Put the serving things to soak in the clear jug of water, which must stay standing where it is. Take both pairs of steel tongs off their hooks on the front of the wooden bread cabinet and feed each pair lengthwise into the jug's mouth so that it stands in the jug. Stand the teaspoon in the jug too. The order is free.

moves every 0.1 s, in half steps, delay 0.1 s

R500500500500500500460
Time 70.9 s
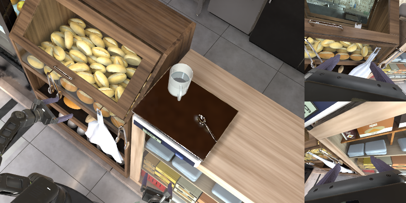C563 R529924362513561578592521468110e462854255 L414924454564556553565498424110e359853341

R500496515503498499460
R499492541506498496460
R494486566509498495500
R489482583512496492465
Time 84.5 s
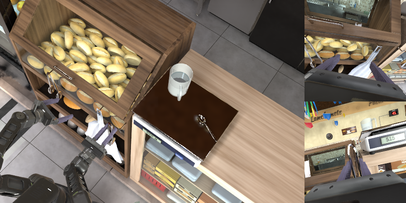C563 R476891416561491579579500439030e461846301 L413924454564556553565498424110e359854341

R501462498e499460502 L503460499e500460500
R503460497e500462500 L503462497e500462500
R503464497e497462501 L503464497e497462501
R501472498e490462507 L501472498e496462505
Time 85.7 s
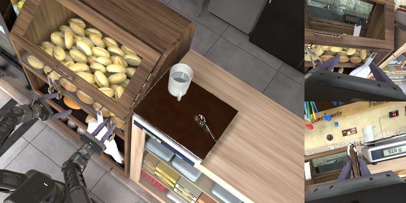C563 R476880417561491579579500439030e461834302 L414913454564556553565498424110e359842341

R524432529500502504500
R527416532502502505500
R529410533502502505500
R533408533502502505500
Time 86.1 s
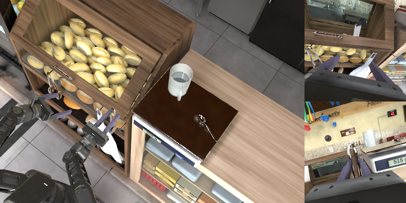C563 R481864424563494577577504437030e468833300 L414913454564556553565498424110e359842341

R535408529
R536408527502500501500
R536406527e506500501
R539406526
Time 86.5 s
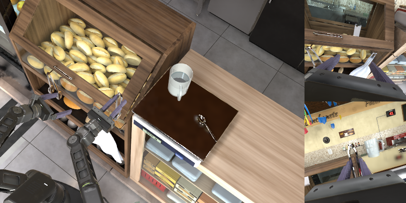C563 R489844431565495576576506436030e471833300 L414913454564556553565498424110e359842341

R538408524
R540408523
R543408522502500496500
R546408521502498495500
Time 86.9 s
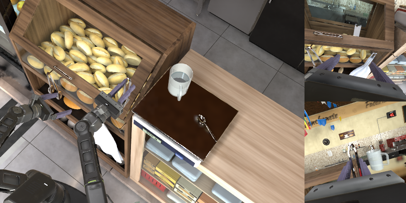C563 R498823437564494576576506436030e472833303 L414913454564556553565498424110e359842341

R548410520502498495500
R552412517502498495500
R553414518503500493500
R559416516503500493500
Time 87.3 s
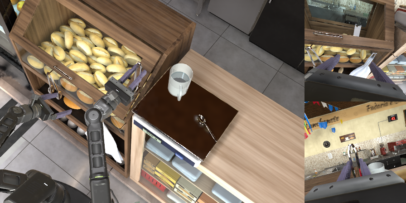C563 R509804442564491576577503436030e473835310 L414913454564556553565498424110e359842341

R563418515504500491500
R570422514506500492500
R577432513507500490500
R584440509509502489500
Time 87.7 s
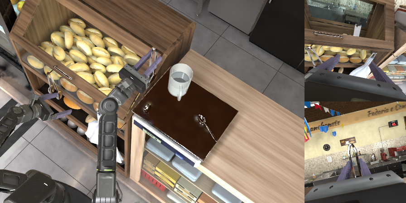C563 R523786446564485576577501436030e477839322 L414913454564556553565498424110e359842341

R587456506511504490500
R583474505511504490500
R572490502511504490500
R554502498510504493500
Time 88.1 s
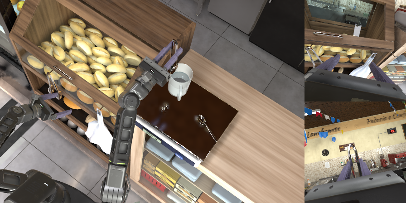C563 R542778448564475572575499434030e484844330 L414913454564556553565498424110e359842341

R528504497
hold
R500498496
hold
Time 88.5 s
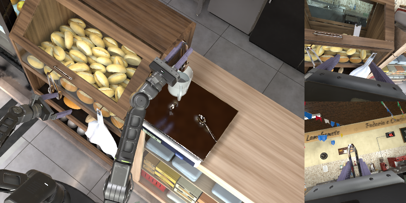C563 R547779448564471571574500433030e485844331 L414913454564556553565498424110e359842341

R502502496
R506520505496502505500
R513540515491502509500
R520558520488500512500
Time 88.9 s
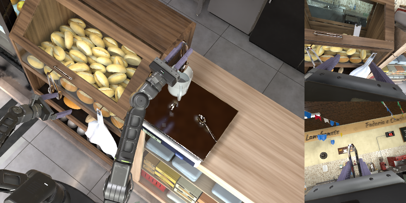C563 R548784450566476571573500432030e485845332 L414913454564556553565498424110e359842341

R522566519485500513500
R522568519485500513500e504508511
R520570518485500513500
R519568517485500513500
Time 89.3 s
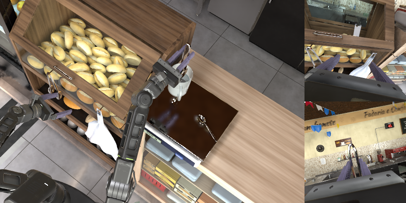C563 R553797455567489573573500432030e487847334 L414913454564556553565498424110e359842341

R521566516487500514500
R518560515488500512500
R515550511490500508500
R511536505493500506500
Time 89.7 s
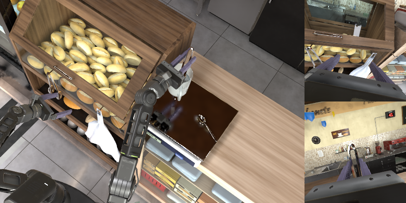C563 R557812459568502573573500432030e490850338 L414913454564556553565498424110e359842341

R508524501496500505500
R503510499
R499502497499500502500
hold
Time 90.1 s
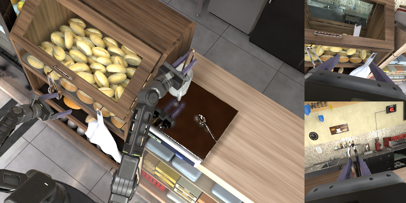C563 R558816460568506573573500432030e491851338 L414913454564556553565498424110e359842341

hold
R502502496500500500528
hold
hold
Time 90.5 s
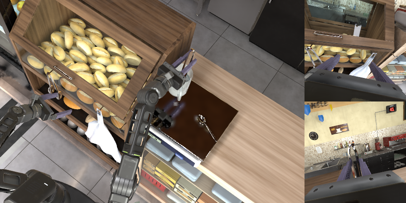C563 R558816460568506573573500432030e491850338 L414913454564556553565498424110e359842341

hold
hold
hold
hold
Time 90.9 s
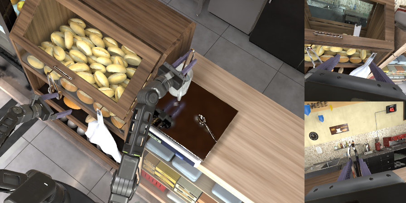C563 R558816460568506573573500432030e491850338 L414913454564556553565498424110e359842341

hold
hold
R500496496
hold
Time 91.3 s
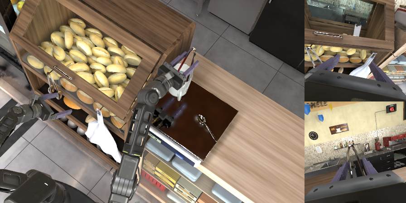C563 R558817461568507573573500432058e491850338 L414913454564556553565498424110e359842341

hold
R498496495 L497498501501500498460
R486494483 L484498515507500494460
R473492468 L469500530514498489460
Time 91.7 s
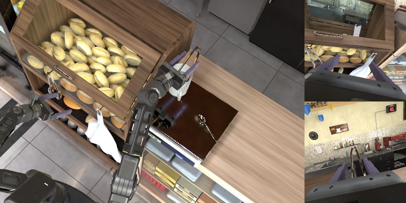C563 R558817460568507573573500432058e490849336 L413913455565555553565498424110e357843343

R459488451 L452506544519496482500
R457490439 L440514554524492480460
R487496431497500503500 L436522559527490479467e435546547
R524502423491500505500 L435530556529488480500e420568545
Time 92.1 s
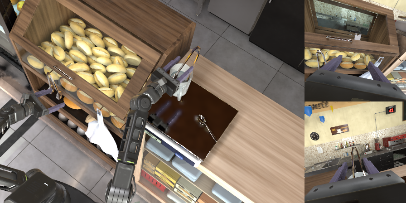C563 R549815450567506574574500432058e486839320 L402916466569537563567500426086e346849352

R541504415491498505500 L438540555529486480500e405596540
R542504412491498505500 L441550552527486479500e397626533
R541502409489498504500 L446560552523488478500e406650532
R540504411489498504500 L450564552523488478500e429656531
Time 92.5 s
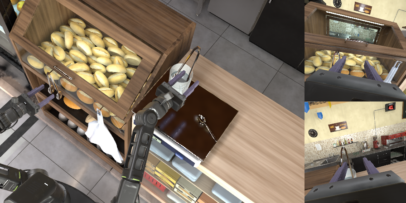C563 R558816431567513574574498433058e492835302 L388926479567511574574504433067e325876361

R542504412491500505500 L457564551521490479500e454650534
R544504412491500505500 L466560546520492480500e475634535
R542504418491498505500 L476550538516494483500e490606531
R536504426492498503500 L484538526511496485500e500576529
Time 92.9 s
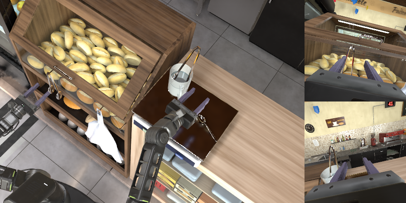C563 R567817412565520573575495434058e496836288 L380940491562488578578502438067e319905370

R530502439494500504500 L490520513
R521502453495500502500
R512500473497500501500 L501498498500498500500
hold
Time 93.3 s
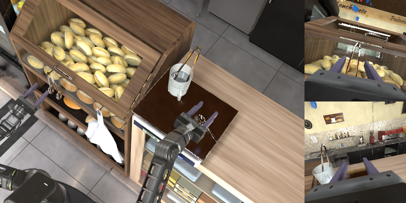C563 R572817400565524573576493435058e497837281 L378944493560483578579500439067e319910372

hold
hold
hold
hold
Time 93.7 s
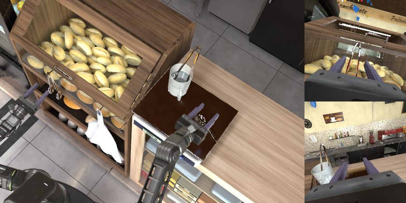C563 R572817400565524573576494435058e497837281 L378944493560483578579500439067e319910371

L502496496
R502498496 L502494496
hold
hold
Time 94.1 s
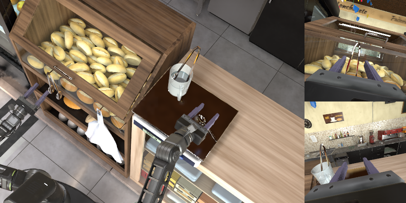C563 R572817400565524572576494435058e497837281 L378943493560483578579500439067e319909371

R502500496
hold
L508496506
L521494522
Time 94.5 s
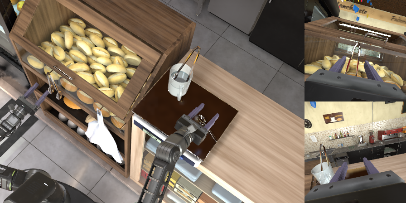C563 R572817400565524572576494435058e497837281 L378943494560483578579500439067e319910372

L531492538
L536492547
L535490544
L531490538
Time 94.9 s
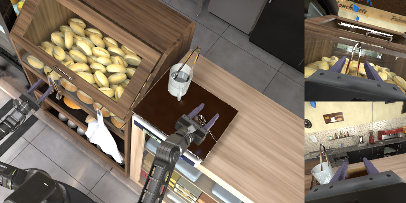C563 R572817400565524572576494435058e497837281 L385942502560482578579500439067e322913380

L525490531
L519492522
L510496511
hold
